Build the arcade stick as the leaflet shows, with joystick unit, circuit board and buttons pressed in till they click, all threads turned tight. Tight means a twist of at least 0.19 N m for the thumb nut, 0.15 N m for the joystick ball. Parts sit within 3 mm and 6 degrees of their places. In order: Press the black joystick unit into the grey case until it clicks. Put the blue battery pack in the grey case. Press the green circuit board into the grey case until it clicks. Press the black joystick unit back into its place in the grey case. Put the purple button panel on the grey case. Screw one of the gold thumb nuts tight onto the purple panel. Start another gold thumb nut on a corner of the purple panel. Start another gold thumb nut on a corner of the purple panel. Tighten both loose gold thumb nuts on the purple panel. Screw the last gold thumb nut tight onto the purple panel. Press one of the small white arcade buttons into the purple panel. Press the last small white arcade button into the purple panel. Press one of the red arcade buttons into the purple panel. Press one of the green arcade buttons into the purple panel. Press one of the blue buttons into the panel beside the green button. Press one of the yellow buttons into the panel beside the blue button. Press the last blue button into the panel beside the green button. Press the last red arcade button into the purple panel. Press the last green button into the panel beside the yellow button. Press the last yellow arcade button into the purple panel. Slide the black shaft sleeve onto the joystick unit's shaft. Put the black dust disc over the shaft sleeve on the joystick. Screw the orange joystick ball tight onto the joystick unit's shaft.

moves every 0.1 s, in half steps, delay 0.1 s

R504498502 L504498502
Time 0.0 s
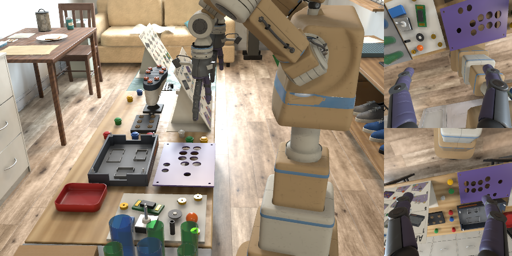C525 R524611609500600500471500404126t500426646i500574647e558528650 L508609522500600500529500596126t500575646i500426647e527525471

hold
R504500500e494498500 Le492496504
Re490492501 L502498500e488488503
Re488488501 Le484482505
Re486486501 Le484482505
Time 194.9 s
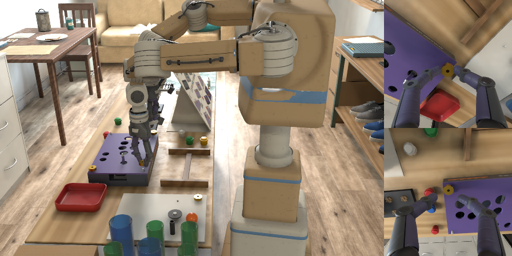C525 R463656605500600500483500401038t500472646i500527647e506561627 L459664537501600500560499420020t500518646i500481646e478567495

L502506500
L502506500
hold
hold
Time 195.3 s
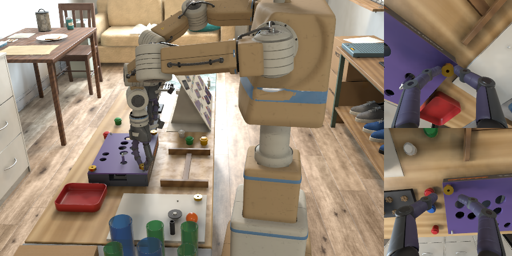C525 R463656605500600500483500401038t500472646i500527647e506561627 L459667538501600500560499420020t500518646i500481646e478569495

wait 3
L504496498
hold
hold
R502516500 L504498498
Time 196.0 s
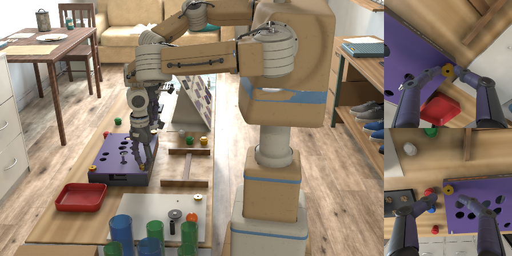C525 R463656605500600500483500401038t500472646i500527647e506561627 L459666538501600500560499420020t500518646i500481646e478569495

R502536500 L504502498
R502546500 L502504498500500502500
R502540498 L502502500500508502500
R502528498 L504500500500544500500
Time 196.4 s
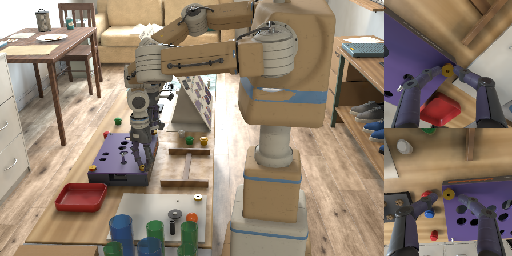C525 R462665605501600500483500401038t500472646i500527647e506567624 L459667538500600500558500419020t500518646i500481646e478569495

R502516498 L504498498500586500500
R504506500 L502498498500608500500e501476516
R504500500 L502498500500610500500
L502498500500610500500
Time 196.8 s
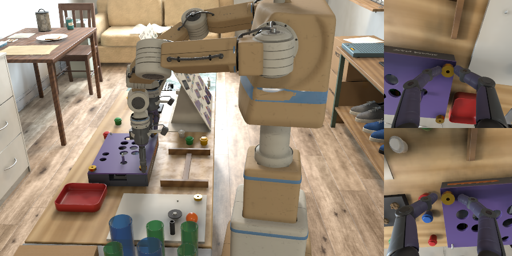C525 R462668605500600500483500401038t500472646i500527647e506569623 L459668537500600500492500400020t500518646i500482646e478565497

L502498500500610500500e501496510
L502498500500612500500e502504504
L502498502500612500500e502506504
L502498502500614500500e502506504
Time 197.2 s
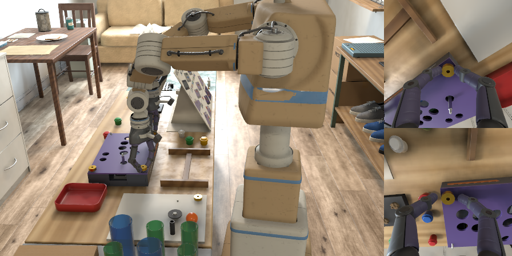C525 R462668605500600500483500401038t500472646i500527647e506569623 L459668537500600500430500429020t500518646i500482646e478564498

L502498502500610500500e502506504
L504498502500612500500
L504498502500610500500e502506504
L504498504500610500500
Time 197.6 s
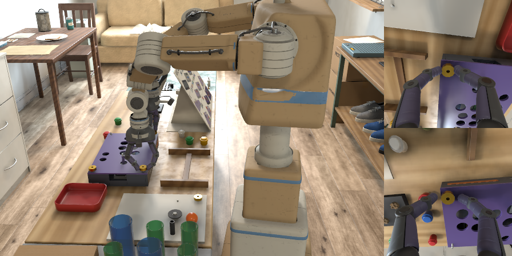C525 R462668605500600500483500401038t500472646i500527647e506569623 L459668537500600500401500511020t500518646i500482646e478563498

L504498504500614500500e502508504
L506498502500612500500e500510504
L506498502500614500500
L506500502500612498500e502506508
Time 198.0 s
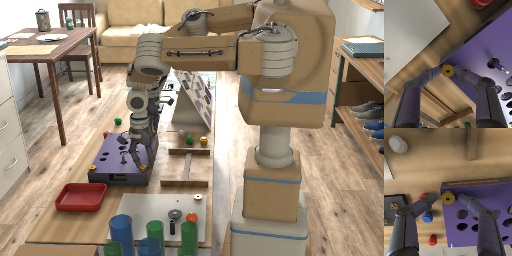C525 R462667605500600500483500401038t500472646i500527647e506569623 L459668537500600500431500573020t500518646i500482646e478564498

L506498502500614498500e502508504
L506498502500614500500e502510498
L508498502500612500500e502506504
L508500500500610500500e500506506
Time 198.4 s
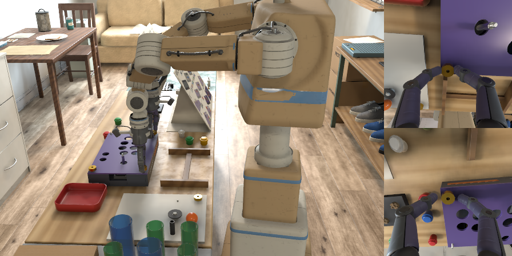C525 R462668605500600500483500401038t500472646i500527647e506569623 L459668537500600500507500600020t500518646i500482646e478564498

L508500500500610498500e502502508
L508498500500612498500e504494508
L506498500500604500500
L506498498500568500500
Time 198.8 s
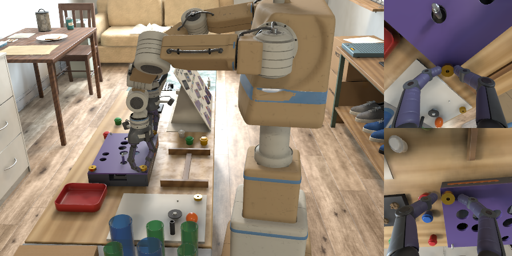C525 R462668605500600500483500401038t500472646i500527647e506569623 L459668538500600500575500566020t500517646i500481646e479563499

hold
hold
hold
Rt500503499i500495499 Lt500494498i500510497
Rt500508498i500489497 Lt500499500i500501500
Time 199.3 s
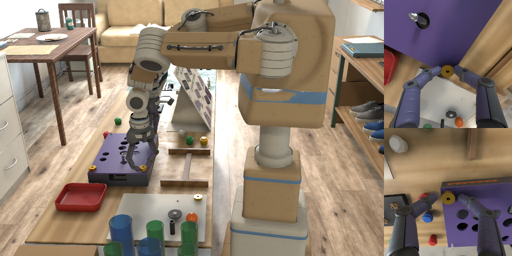C525 R462668605500600500483500401038t500472646i500526647e506569624 L459668538500600500588500548020t500517646i500481646e479561500

Rt500504499i500495499 Lt500502500i500498500
Rt500500501i500502501 Lt500504500i500497500
Rt500497501i500505501 L504500498t500505500i500497500
L502498500500500500500
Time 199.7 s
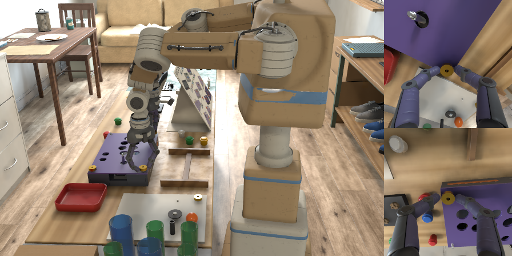C525 R462668605500600500483500401029t500476646i500522646e506569623 L459668538500600500587500549026t500520646i500477647e479561500

hold
Lt500502500
R504498500500474500500 L502496498
R504496500500430500500 L502494496
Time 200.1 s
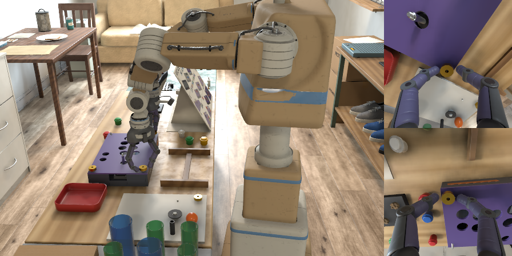C525 R462668605500600500489500401033t500475646i500525646e506569623 L459668538500600500587500548032t500524646i500476647e479561500

R504496500500398500500e499496490 L502494496500476500500t500501500
R504496500500388500500e500504492 L502496498500432500500
R504498500500386502500 L502498498500400500500
R504498500500384502500e500504498 L504498498500388500500
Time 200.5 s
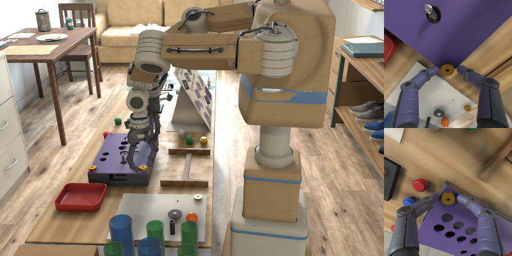C525 R462668605500600500562500421033t500475646i500525646e506568623 L459667537500600500561500580033t500525646i500476647e478564498

R504496500500386500500e498508492 L502496498500388502500
R504496500500386500500e500508494 L502498498500390502500
R504496498500384500500 L504498500500388500500
R504498500500384500500e500502492 L504498500500388500500
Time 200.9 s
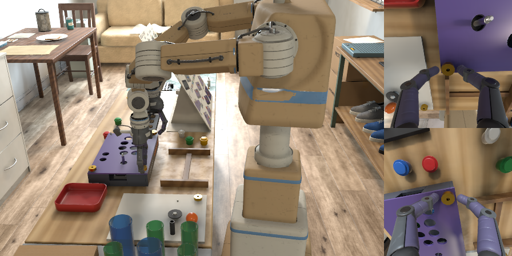C525 R462668605500600500598500482033t500475646i500525646e506568623 L459667537500600500495500600033t500525646i500476647e478567496

R504496500500384500500e502506494 L502498498500388500500
R504498500500386500500e502508494 L504498498500388500500
R504496500500388502500e498506496 L504496500500390500500
R504496500500384500500e502506494 L504498500500388500500
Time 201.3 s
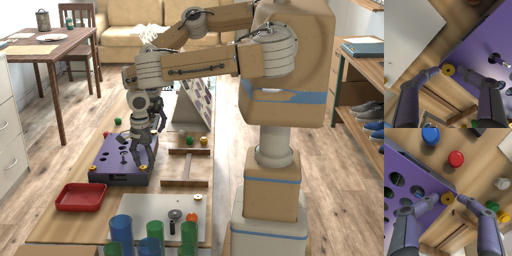C525 R462668605500600500580500560033t500475646i500525646e506568623 L459667537500600500424500565033t500525646i500476647e478572494

R504496500500386500500 L502498498500388500500
R504498500500388500500e500502494 L504498498500390500500e504510504
R504496500500386500500 L502496500500390500500
R504498500500386500500 L502496500500390500500e502502506
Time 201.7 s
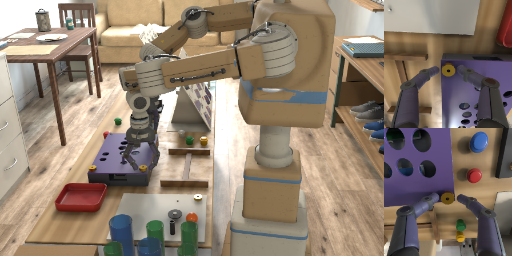C525 R462668605500600500509500600033t500475646i500525646e506567623 L459667537500600500401500489033t500525646i500476647e479576493

R504500498500412500500 L504498498500390500500e500496508
R504504500500454500500 L504496498500388500500
R504504500 L504496500500386500500e502500506
L504498498500390500500e500498508
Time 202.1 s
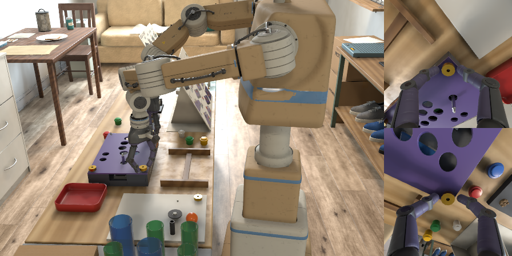C525 R462668605500600500458500591033t500475646i500525646e505565621 L459668537500600500448500415033t500525646i500476647e479577493

L502496500500390500500e500496506
L502496500500388500500e502502504
R504502502500502500500 L502496500500386500500e502500506
L504498500500386500500
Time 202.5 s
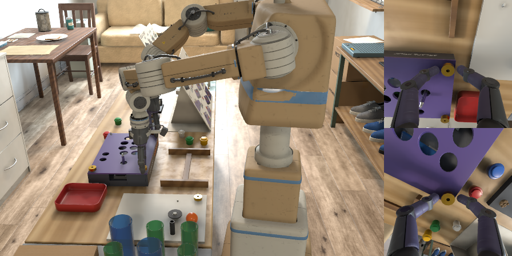C525 R462668605500600500458500591033t500475646i500525646e505565621 L459667537500600500514500401033t500525646i500476647e479576493

L502498500500388500500e502500504
L502498498500388500500e500494504
L502496500500388502500
Rt500500501 L504496500500386500500
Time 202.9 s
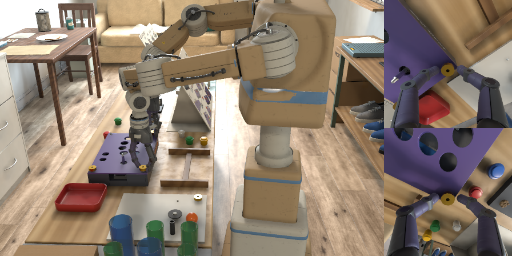C525 R462668605500600499459501591034t500475646i500525646e505565621 L459667537500600500582500443033t500525646i500476647e479576494

L504500498500414500500
L502504498500456500500
L502506500
hold
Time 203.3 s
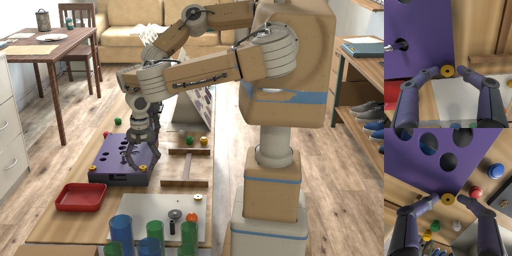C525 R462668605500600499458501591033t500475646i500525646e505565621 L459668537500600500599500489032t500525646i500476646e480580493

L504500500
L504500498500500500500
hold
Li500499500
R504500500 L504498498i500499501e500492504
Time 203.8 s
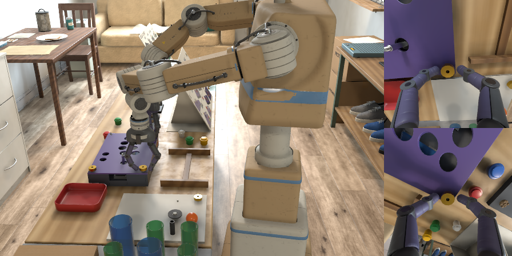C525 R462668605500600499459501591033t500475646i500525646e505565621 L459669537500600500599500489032t500525646i500476646e480580493

R506496500t500501500 L504494498i500498501
R506494500 L502492500
R504494500 Li500499500
Li500501500
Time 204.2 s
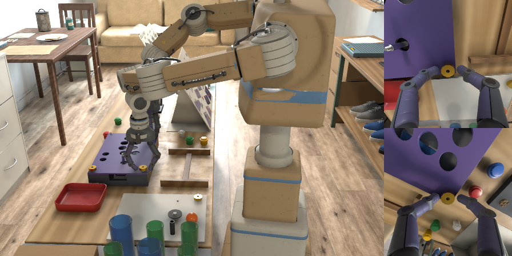C525 R462668605500600500459500591033t500475646i500525646e505565622 L459668537500600500599500489034t500525646i500475647e480578493

Rt500499500
L504496498
R504496500
hold
Rt500506500i500495500 Lt500495500i500506500
hold
Rt500506499 Lt500495500i500506500
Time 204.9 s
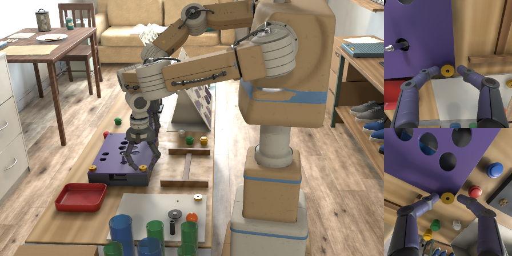C525 R462668605500600500459500591032t500476646i500524646e505565622 L459668537500600500599500489031t500524646i500477647e480578493

Rt500506500i500495500 Lt500495500i500506500
Rt500501500i500495500 Lt500495500i500501499
Ri500495500 Lt500498499i500505498
Rt500504498i500496498 Lt500494497i500512495
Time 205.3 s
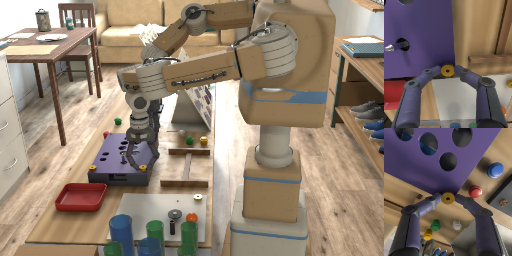C525 R462668605500600500459500591022t500481647i500519647e505565622 L459668537500600500599500489022t500518646i500480647e480578493

Rt500511496i500489496 Lt500490495i500520492
Rt500515494i500483493 Lt500488495i500521491
Rt500515494i500482492 Li500520492
R504496500500524500500e504516500 L504496498500524500500
R504496500500568500500t500514495 L504496498500568500500
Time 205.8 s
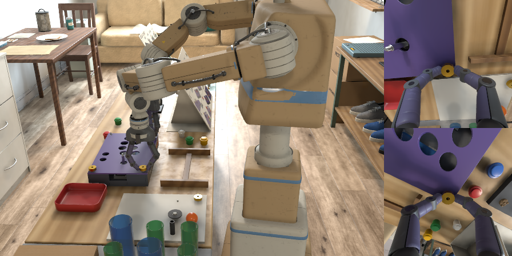C525 R462668605500600500459500591019t500482646i500517646e505565622 L459668537500600500599500489019t500518645i500482646e480578493

R504496502500600500500i500482493 L504496500500602500500
R504496500500610500500 L504496500500612500500
R504496500502610500500 L504496498500612500500
R504496502502614500500 L504496498500616500500e497474510
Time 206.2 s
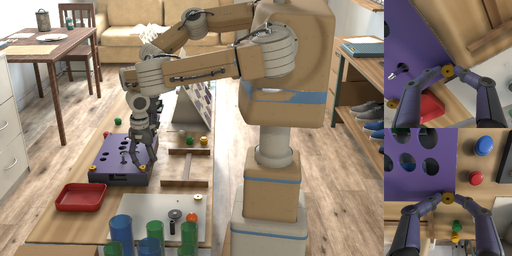C525 R462668605500600499519500598019t500482646i500517646e506569623 L459668537500600500575500433019t500518645i500482646e479576494

R506496502500612500500 L504496498500614500500
R506496502500612500500 L504496500500614500500
R506496502502610500500 L504496500500612500500
R506496500502610500500 L504496500500612500500
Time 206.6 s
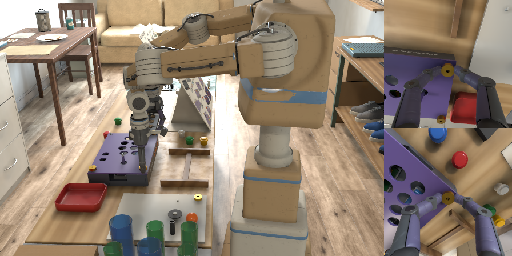C525 R462668605500600500590500544019t500482646i500517646e507574624 L459668537500600500490500400019t500518645i500483646e478570495

R506496500500612500500 L504496498500614500500e501472516
R506496500500612500500 L504496498500614500500
R506496500500614500500 L504496498500614500500
R506496500500614500500 L504496498500616500500e501492510
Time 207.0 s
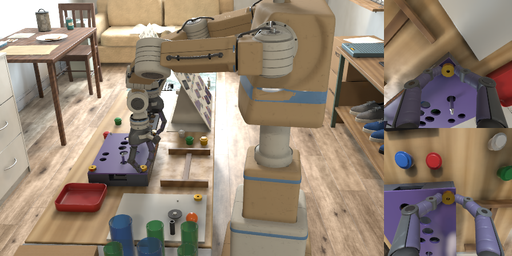C525 R462668605500600500597500476019t500483646i500518646e507577623 L459668537500600500428500431019t500518645i500483646e478565497

R506496500500610500500 L504496498500612500500e500502508
R506496500500612500500 L504496500500614500500e502506504
R506496500500614500500 L502496500500616502500e502502504
R506496500500612500500 L502496500500614502500e502504502
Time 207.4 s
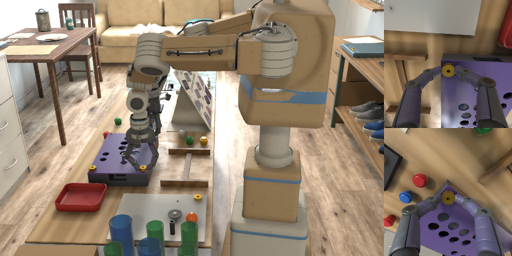C525 R462668605500600500539500408018t500483646i500518646e508580623 L459668537500600500401500517019t500519645i500483646e478564498

R506496498500614500500 L504496500500616500500e502506502
R506496498500612500500 L504496500500614500500
R506496498500614500500 L504496500500616500500t500487495i500518493e502500506
R506494498500612500500 L504496500500614500500e500508504
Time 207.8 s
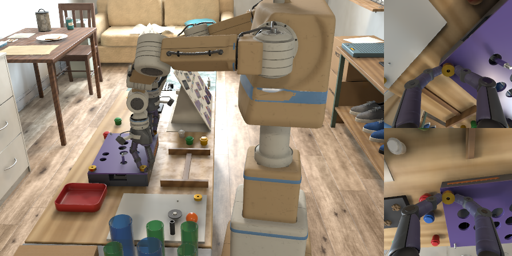C525 R462668605500600500460500408018t500483646i500518646e509582623 L459668537500600500446500584019t500519645i500483646e478563498

R506494498500614500500 L504496500500616500500e500508504
R506496498500614500500 L504496500500616500500e502504504
R504496498500610500500 L504496500500612500500e502504504
R504494500500612502500 L504496500500612500500e502502506
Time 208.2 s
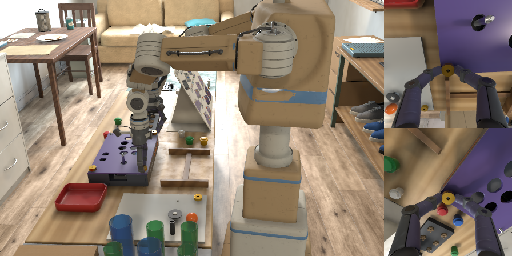C525 R462668605501600500409501458019t500483646i500518646e509583622 L459668537500600500516500599019t500518645i500483646e478564498

R504494500500614502500 L504496500500616500500
R504496500500614500500 L504496500500618500500
R504496500500586500500 L504496500500588500500
R504494500500544502500 L504496498500544500500
